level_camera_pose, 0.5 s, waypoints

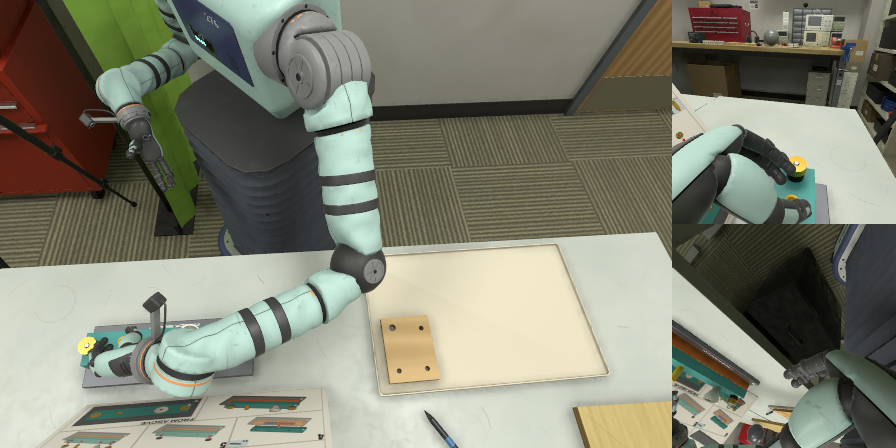R -353 659 493, 32 -25 -91, 40 91 -10, 81, tips 13 -10 103, 18 89 104, 3 90 105. L -333 670 165, -40 69 60, 82 -2 57, 25, tips 12 -20 104, 18 -59 106, 4 -58 105. Base. Camera 792, 3 87 50, 100 -3 0
R412665373532475409540591490081t500500500i500500500m500500500 L417667291460569560582498557025t500500500i500500500m500500500 B500500500

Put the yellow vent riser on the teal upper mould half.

L428648300460569560582498557059t500519500i500481500m500480500
